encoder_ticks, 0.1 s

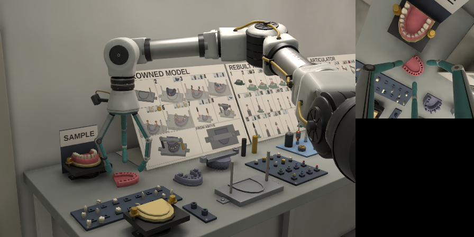R joints 9 106 -6 84 -73 85 -41, 467 -585 45, 0 0 -100, -82 -57 0, 77, tips 0 -45 199, 39 22 199, -39 22 199. Torso joints 213. Base. Camera 390 366 417, -6 -97 -25, -100 6 1
2150,3258,1983,3009,1217,3012,1576,77,0,-45,199,39,22,199,-39,22,199,213,0,0,2048

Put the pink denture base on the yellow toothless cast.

2149,3256,1981,3011,1215,3009,1578,77,0,-45,199,39,23,199,-39,22,199,213,0,0,2048
